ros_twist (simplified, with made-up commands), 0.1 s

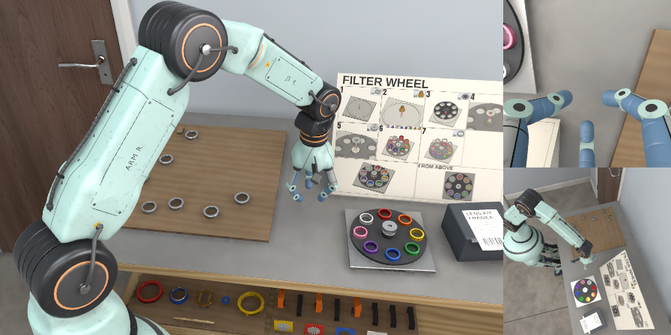R 358 -393 76, 0 0 -100, 48 88 0, 40, tips 0 -28 147, 24 14 147, -24 14 147. Base. Camera -483 -313 829, 78 5 -63, 5 -100 -2

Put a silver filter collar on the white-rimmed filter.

twist: {linear: {x: 0.060, y: 0.232, z: -0.002}, angular: {x: 0.00, y: 0.00, z: 0.00}}
gripper: {position: 0.040}
thumb: {thumb_x: 0.000, thumb_y: 0.000, thumb_z: 0.000}
index: {index_x: 0.000, index_y: 0.000, index_z: 0.000}
middle: {middle_x: 0.000, middle_y: 0.000, middle_z: 0.000}
cmd_vel: {linear: {x: 0.000, y: 0.000}, angular: {z: 0.00}}
